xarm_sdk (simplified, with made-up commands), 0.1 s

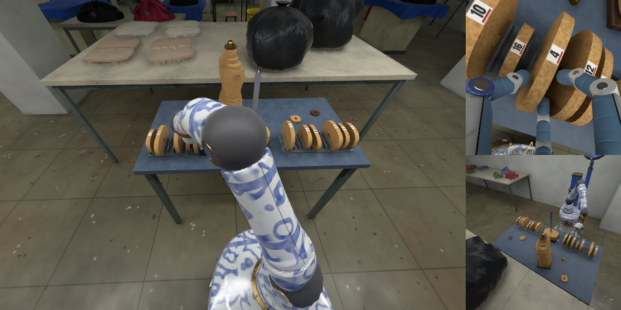R 610 230 102, 59 -5 -80, -9 -100 0, 39, tips 0 -27 147, 24 14 147, -24 14 147. Base. Head -7 49. Camera 18 142 644, 66 -8 -75, -12 -99 0
arm.set_servo_cartesian([609.9, 229.8, 102.4, 179.7, -36.4, -4.7])
arm.set_gripper_position(232)
arm.move_thumb(0.0, -27.4, 146.7)
arm.move_index(23.7, 13.6, 146.7)
arm.move_middle(-23.8, 13.7, 146.7)
base.move(0.0, 0.0, 0.0)
head.move(-6.9, 48.7)

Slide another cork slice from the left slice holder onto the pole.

arm.set_gripper_position(180)
arm.move_thumb(0.0, -22.4, 146.7)
arm.move_index(19.8, 11.6, 146.7)
arm.move_middle(-18.8, 10.7, 146.7)
head.move(-6.8, 48.7)
